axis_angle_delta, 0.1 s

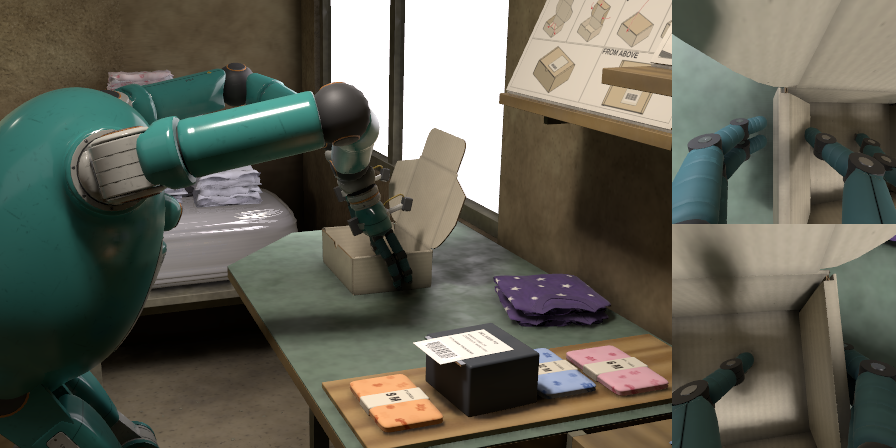R 575 -94 24, 35 -12 -93, -8 -99 10, 67, tips 0 -42 145, 12 42 147, -12 42 147. L 598 70 43, 32 -19 -93, -9 -98 17, 40, tips 0 31 146, 12 -26 146, -12 -26 147. Base. Camera -38 -1553 571, 31 91 -27, 95 -32 0

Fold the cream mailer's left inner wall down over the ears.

right position: -0.2 -0.1 -1.1; rotation: -0.86 0.50 0.13 1.8; gripper: 6.8; thumb: 0.0 -0.4 0.1; index: 0.0 -0.2 0.0; middle: 0.0 -0.3 0.0
left position: 0.4 0.7 -1.2; rotation: 0.94 0.05 0.34 2.9; gripper: 3.8; thumb: 0.0 -0.2 0.0; index: 0.0 0.0 0.0; middle: 0.0 0.0 0.0
base: 0.0 0.0 0.0
